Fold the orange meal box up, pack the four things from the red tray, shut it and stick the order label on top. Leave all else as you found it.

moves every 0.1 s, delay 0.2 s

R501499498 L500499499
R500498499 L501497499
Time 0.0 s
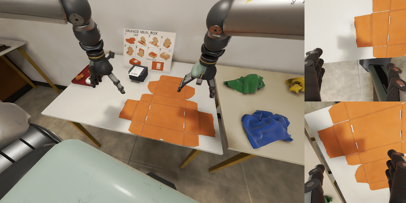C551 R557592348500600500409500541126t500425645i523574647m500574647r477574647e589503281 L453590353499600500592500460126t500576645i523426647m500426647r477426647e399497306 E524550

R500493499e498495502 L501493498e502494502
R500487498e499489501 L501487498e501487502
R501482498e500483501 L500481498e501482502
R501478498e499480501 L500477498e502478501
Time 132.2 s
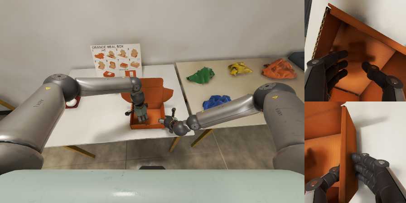C555 R530680344480578560598521505012t500473644i523500644m500503645r477505645e606573309 L486674347502600500460501591027t500522644i523477646m500477646r477478646e425572320 E500554

R500505498 Lt500497501i500504501m500505500r500504501
Lt500497499i500501499m500502499r500501499
Lt500499500i500501500m500501500r500501500
L502495500500501499500t500499500i500501500m500501500r500501500
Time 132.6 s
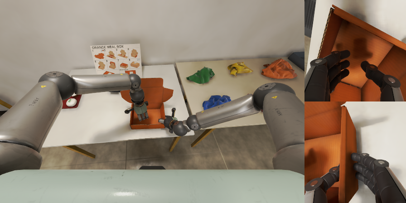C555 R530680344480577560598521505012t500473644i523500644m500502644r477505644e606573309 L487672347503600500462501592020t500520645i523481647m500482647r477481647e423569320 E500554

L509481502501504496500i500502500r500502500
R500505498 L520470506502507493500t500499500
L535473509502511490500r500501500
L547481511503514488500
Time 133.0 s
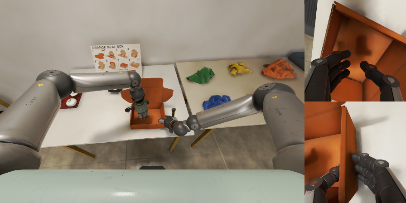C555 R530680344480577560598521505012t500473644i523500644m500502644r477505644e606573309 L490666348507600501465502594019t500519645i523482647m500482647r477482647e423568320 E500554

L551489510503514490500
L549493509503512493500
L545498508502510496500
L537502506502508499500
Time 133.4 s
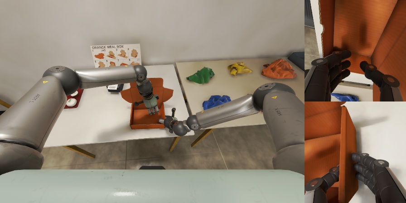C555 R530680344480577560598521505012t500473644i523500644m500502644r477505644e606573309 L513659353523597501486502599018t500519645i523483646m500483647r477483647e432566323 E500554

L524507503502505500500
R499505497 L512509501
L503506500
L499502500
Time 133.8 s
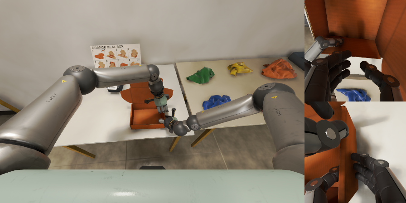C555 R529680344480577560598521505012t500473644i523500644m500502644r477505644e605573309 L524661355524597501495500600018t500519645i523483646m500483647r477483647e444567323 E500554

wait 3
Ri500497499m500494498r500494498
L498500499
hold
hold
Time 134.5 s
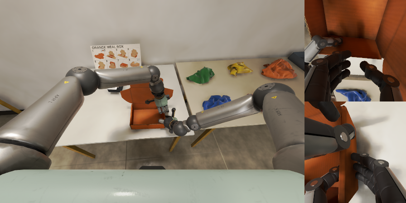C555 R530680344480577560598521505012t500473644i523500644m500502644r477505644e606573309 L524662355524597501494500600018t500519645i523483646m500483647r477483647e444567323 E500554

hold
L498502500
L496504502
L496507502
L498509501
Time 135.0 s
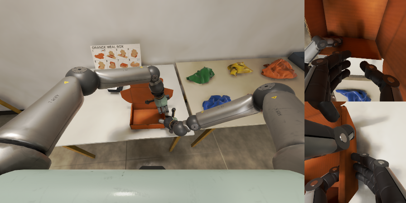C555 R529680344480577560598521505012t500473644i523500644m500503645r477505644e606573309 L524663355524597501494500600018t500519645i523483646m500483647r477483647e444568323 E500554

L499510500
L499510499
L498510498
R499505498499499500500 L498512498
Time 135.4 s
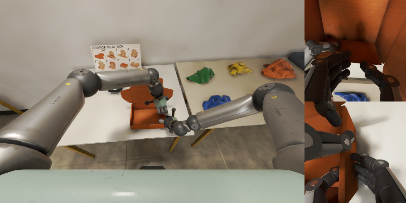C555 R530680344480577560598521505011t500473644i523500644m500503645r477505644e606573309 L524666356524597502494500600018t500518645i523483646m500482646r477483647e445570323 E500554

L498513498
R499505498 L498514498m500501501
L498515498t500501501m500502501
R498505497t500515494i500493498m500490497r500491498
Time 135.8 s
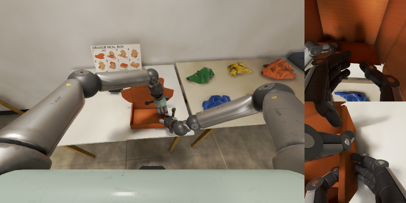C555 R530681345480577560598521505008t500477643i523500644m500502645r477504644e606573310 L524667357525597502494499600019t500518644i523483646m500482646r477483647e445570324 E500554

Ri500492498 L497514498
R497504497 L497515498m500503502
R497505497t500515494
Lt500502501
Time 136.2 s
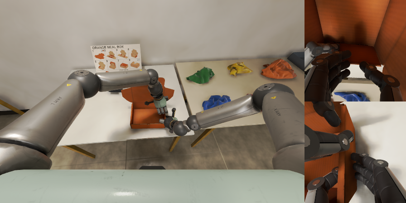C555 R530681345480577560598521505005t500479643i523499645m500501645r477503645e606574310 L524667357525597502494499600019t500518644i523483646m500482646r477483647e445570324 E500554

Lt500502501m500503502
hold
R496505498 Lt500501502
hold
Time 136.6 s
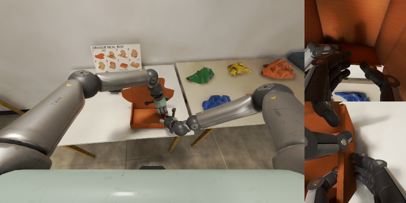C555 R530682345481577560598521505005t500478643i523499645m500500645r477502645e606574310 L524667357525597502494500600018t500519644i523483646m500483646r477483647e445571324 E500554

Rt500514494i500494497m500493497r500494497 Lt500503502i500499500m500501502r500499500
R497504497t500507498i500497499m500497499r500497499 L498508499t500507501i500495500m500497502r500495500
R497503496t500499500i500500501m500499500r500500501e503506496 L497498498t500512501i500492500m500492502r500492500
Ri500501500m500501500r500501500e505508494 L489490497500499501500t500516501i500490500m500487502r500490500
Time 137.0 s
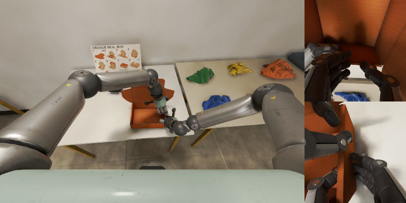C554 R530682345480577560598521505005t500478643i523499645m500500645r477502645e606574310 L523667357525597502494500600018t500519645i523483646m500483646r477483647e445570324 E500554

R499501496i500501500m500501500 L478482495500497501500t500512500m500485501
R500498496t500500499i500501500m500502500r500501500e504503496 L462480492500495501500t500504499m500493499
R500497495t500499500i500503500m500502500r500502500 L451484489500493502500t500499499m500499498
R500490495499501500500t500495500i500508500m500508500r500508500 L445493487499490506500
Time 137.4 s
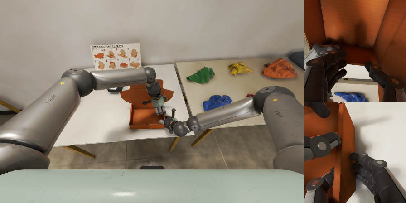C555 R530682342480578559598521506009t500476644i523500645m500502645r477504645e607576306 L517662354524597502491500600044t500532646i523473647m500471648r477473647e434567322 E500554

R499481496497503500500t500489501i500517500m500515501r500516501 L447502486498488510500
R500471496494505499500t500486501i500518500m500519501r500520501 L452512487498488512500
R500462494492506499500t500485501i500520501m500520501r500521501 L458521488498488512500t500499500
R502460494491508501500t500486501i500522501m500520501r500518501 L473529493497490510500
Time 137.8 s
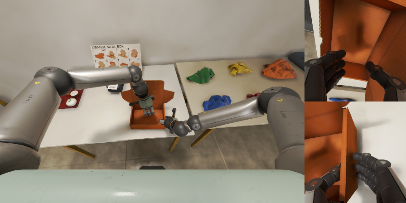C555 R530676341482580557598521502024t500470644i523510645m500511646r477514646e612573305 L494660350513599504476499597041t500531645i523472647m500472647r477472647e420566320 E500554

R504460496490511503500t500487500i500520501m500518500r500515500 L486537498497492507500
R510469501487516507500t500492500m500512500 L495537501498495504500
R515481506485522512500t500496500i500507500 L499532502499496502500
R518488509484525516500t500499500r500502500 L500525501499498501500e514510500
